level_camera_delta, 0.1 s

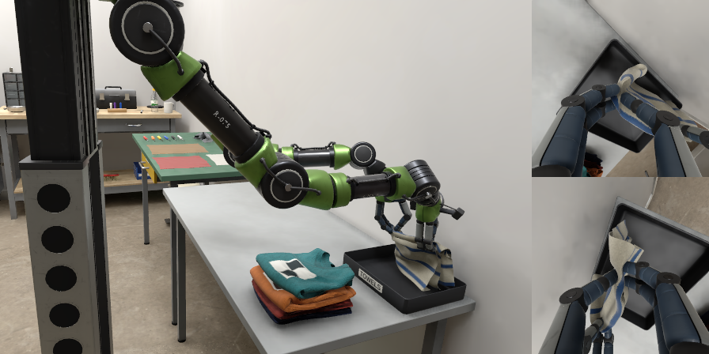R 458 440 994, 21 97 15, -59 24 -77, 1, tips 0 -9 143, 12 9 145, -12 9 145. L 399 441 1104, 24 97 2, 84 -20 -51, 0, tips 0 8 144, 12 -9 146, -12 -9 145. Base. Camera 1372, 1 27 96, 100 -5 0

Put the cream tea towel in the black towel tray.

R502519501500500500499t500507497i500494498m500493498 L502519501499495499500t500492497i500508497m500507497 B500500500
